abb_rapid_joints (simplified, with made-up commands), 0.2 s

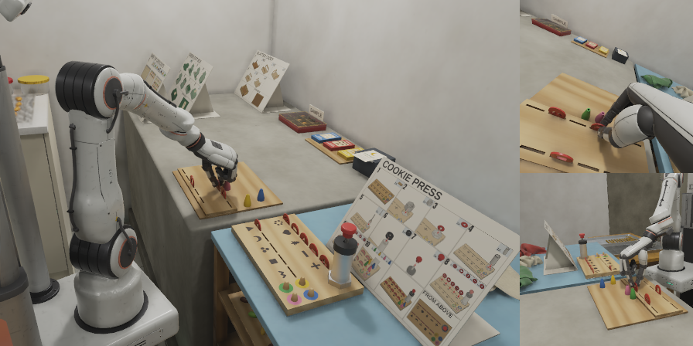R joints -34 -3 125 -60 41 86, 542 234 871, 12 18 -98, 92 -39 4, 0, tips 21 55 177, 23 77 179, 9 62 105, -14 58 93, -31 56 84. Torso joints 356. Base. Camera -196 -792 1520, 60 67 -44, 76 -65 6
MoveAbsJ [-34.5,-3.1,125.4,-60.3,41.3,86.3], v10, fine, tool0;
g_MoveTo 0.0;
Set_thumb [21.3,55.0,176.9];
Set_index [23.5,76.6,179.0];
Set_middle [8.6,61.9,105.3];
Set_ring [-14.0,57.6,93.4];
Set_little [-30.7,55.8,84.2];
Set_torso [356.1];
Set_base [0.0,0.0,0.0];

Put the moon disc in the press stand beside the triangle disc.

MoveAbsJ [-34.4,-3.6,125.0,-59.5,42.0,84.9], v40, fine, tool0;
Set_thumb [22.3,63.0,173.9];
Set_index [24.5,68.6,176.0];
Set_middle [8.6,61.9,101.3];
Set_ring [-14.0,57.6,89.4];
Set_little [-29.7,55.8,81.2];
Set_base [0.1,0.0,0.0];
